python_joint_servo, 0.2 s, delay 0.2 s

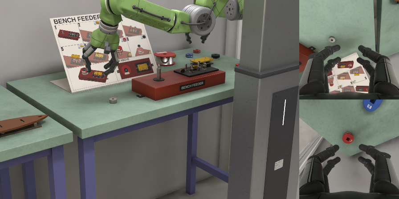R joints 11 19 22 61 141 102 80, 640 -343 68, 28 -19 -94, 55 84 0, 49, tips 18 -32 147, 18 32 147, -18 32 147, -18 -32 147. L joints 78 -50 78 83 157 129 -56, 240 480 144, 40 4 -91, 42 88 22, 44, tips 18 30 147, 18 -30 147, -18 -30 147, -18 30 146. Torso joints 800. Base. Camera -1091 1277 569, 75 -57 -33, -61 -79 0
right.servo_j([0.201, 0.338, 0.381, 1.069, 2.463, 1.774, 1.391])
right.gripper.move(0.049)
right.move_thumb(0.018, -0.032, 0.147)
right.move_index(0.018, 0.032, 0.147)
right.move_middle(-0.018, 0.032, 0.147)
right.move_ring(-0.018, -0.032, 0.147)
left.servo_j([1.364, -0.869, 1.357, 1.457, 2.738, 2.258, -0.974])
left.gripper.move(0.044)
left.move_thumb(0.018, 0.030, 0.147)
left.move_index(0.018, -0.030, 0.147)
left.move_middle(-0.018, -0.030, 0.147)
left.move_ring(-0.018, 0.030, 0.146)
torso.move(0.800)
base.move(0.000, 0.000, 0.000)

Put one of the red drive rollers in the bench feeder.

right.servo_j([0.245, 0.330, 0.368, 1.052, 2.606, 1.701, 1.099])
left.move_ring(-0.018, 0.030, 0.147)
